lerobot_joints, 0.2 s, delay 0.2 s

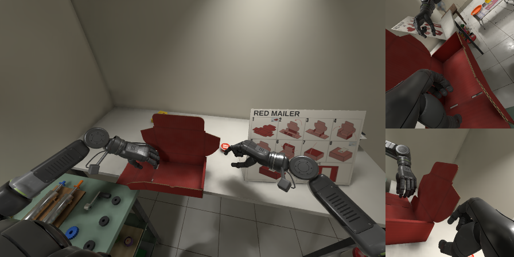R joints 47 31 -52 96 103 -38 -39, 471 38 938, 2 65 -76, 34 71 62, 21, tips 15 21 125, 15 72 125, 6 43 74, -10 40 66, -22 39 59. L joints -17 64 19 114 99 -65 -61, 352 352 882, 19 -6 -98, -38 92 -12, 47, tips 15 -16 124, 21 -78 125, 4 -78 125, -12 -79 122, -28 -81 109. Torso joints 290. Base. Head 22 38. Camera 92 34 1390, 70 30 -64, 38 -93 -1
{"right_j1.pos": 46.8, "right_j2.pos": 31.1, "right_j3.pos": -52.3, "right_j4.pos": 95.6, "right_j5.pos": 103.3, "right_j6.pos": -37.9, "right_j7.pos": -38.6, "right_grip.pos": 22, "right_thumb_x.pos": 15.1, "right_thumb_y.pos": 21.4, "right_thumb_z.pos": 124.6, "right_index_x.pos": 15.0, "right_index_y.pos": 71.8, "right_index_z.pos": 125.1, "right_middle_x.pos": 5.9, "right_middle_y.pos": 43.5, "right_middle_z.pos": 74.1, "right_ring_x.pos": -9.9, "right_ring_y.pos": 40.2, "right_ring_z.pos": 65.7, "right_little_x.pos": -21.7, "right_little_y.pos": 39.2, "right_little_z.pos": 59.2, "left_j1.pos": -17.0, "left_j2.pos": 63.8, "left_j3.pos": 18.5, "left_j4.pos": 114.4, "left_j5.pos": 98.5, "left_j6.pos": -65.5, "left_j7.pos": -60.8, "left_grip.pos": 49, "left_thumb_x.pos": 15.1, "left_thumb_y.pos": -16.2, "left_thumb_z.pos": 124.4, "left_index_x.pos": 21.4, "left_index_y.pos": -78.0, "left_index_z.pos": 125.4, "left_middle_x.pos": 3.8, "left_middle_y.pos": -78.2, "left_middle_z.pos": 125.2, "left_ring_x.pos": -12.3, "left_ring_y.pos": -79.3, "left_ring_z.pos": 122.1, "left_little_x.pos": -28.0, "left_little_y.pos": -80.7, "left_little_z.pos": 109.2, "t1.pos": 289.9, "forward.pos": 0.0, "left.pos": 0.0, "turn_left.pos": 0.0, "pan.pos": 22.1, "tilt.pos": 37.9}

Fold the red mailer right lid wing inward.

{"right_j1.pos": 45.8, "right_j2.pos": 25.4, "right_j3.pos": -51.9, "right_j4.pos": 90.3, "right_j5.pos": 103.0, "right_j6.pos": -32.0, "right_j7.pos": -37.1, "right_grip.pos": 22, "right_thumb_x.pos": 15.0, "right_thumb_y.pos": 22.0, "right_thumb_z.pos": 124.8, "right_index_x.pos": 15.6, "right_index_y.pos": 71.2, "right_index_z.pos": 125.0, "right_middle_x.pos": 5.8, "right_middle_y.pos": 43.8, "right_middle_z.pos": 73.7, "right_ring_x.pos": -10.0, "right_ring_y.pos": 41.0, "right_ring_z.pos": 65.0, "right_little_x.pos": -21.0, "right_little_y.pos": 38.9, "right_little_z.pos": 58.4, "left_j1.pos": 3.0, "left_j2.pos": 60.7, "left_j3.pos": -8.2, "left_j4.pos": 122.8, "left_j5.pos": 79.1, "left_j6.pos": -59.7, "left_j7.pos": -53.6, "left_grip.pos": 48, "left_thumb_x.pos": 15.0, "left_thumb_y.pos": -16.1, "left_thumb_z.pos": 124.3, "left_index_x.pos": 21.4, "left_index_y.pos": -77.0, "left_index_z.pos": 125.4, "left_middle_x.pos": 4.0, "left_middle_y.pos": -77.8, "left_middle_z.pos": 125.2, "left_ring_x.pos": -12.3, "left_ring_y.pos": -79.1, "left_ring_z.pos": 122.1, "left_little_x.pos": -27.9, "left_little_y.pos": -81.3, "left_little_z.pos": 109.2, "t1.pos": 290.4, "forward.pos": 0.1, "left.pos": 0.0, "turn_left.pos": 0.0, "pan.pos": 22.1, "tilt.pos": 37.8}
